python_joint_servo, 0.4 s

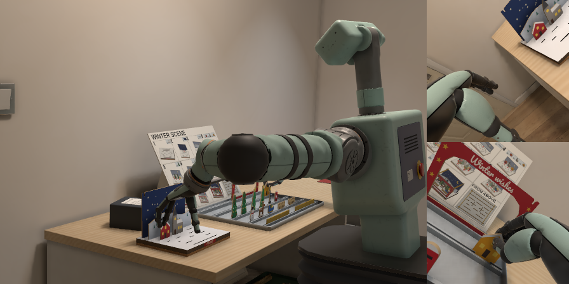R joints 32 68 -21 49 137 -35 -42, 594 -598 46, 43 18 -89, 90 -10 42, 0, tips 17 52 95, 18 63 107, 3 62 105. L joints 19 94 -17 140 74 -74 86, 403 309 125, -1 0 -100, -100 0 1, 81, tips 13 10 103, 18 -89 104, 3 -90 105. Torso joints 213. Base. Camera -370 1470 508, 51 -85 -13, -86 -51 4
right.servo_j([0.551, 1.184, -0.358, 0.861, 2.395, -0.609, -0.727])
right.gripper.move(0.000)
right.move_thumb(0.017, 0.052, 0.095)
right.move_index(0.018, 0.063, 0.107)
right.move_middle(0.003, 0.062, 0.105)
left.servo_j([0.332, 1.649, -0.288, 2.446, 1.297, -1.298, 1.507])
left.gripper.move(0.081)
left.move_thumb(0.013, 0.010, 0.103)
left.move_index(0.018, -0.089, 0.104)
left.move_middle(0.003, -0.090, 0.105)
torso.move(0.213)
base.move(0.000, 0.000, 0.000)

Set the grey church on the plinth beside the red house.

right.servo_j([0.565, 1.307, -0.445, 0.980, 2.395, -0.561, -0.597])
right.move_thumb(0.018, 0.055, 0.093)
right.move_index(0.018, 0.062, 0.107)
right.move_middle(0.003, 0.061, 0.105)
left.servo_j([0.331, 1.644, -0.292, 2.444, 1.292, -1.298, 1.505])
torso.move(0.215)
